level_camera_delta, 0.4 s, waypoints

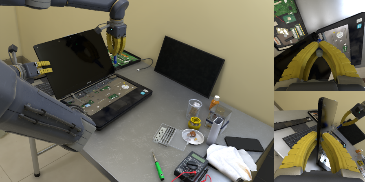R -321 529 945, 35 28 89, 86 -47 -19, 10. L -47 523 1145, 3 100 4, 61 1 -79, 0. Camera 1428, 6 54 84, 99 -11 0

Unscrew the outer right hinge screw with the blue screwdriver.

R500500500500500501498 L500500500500500500515
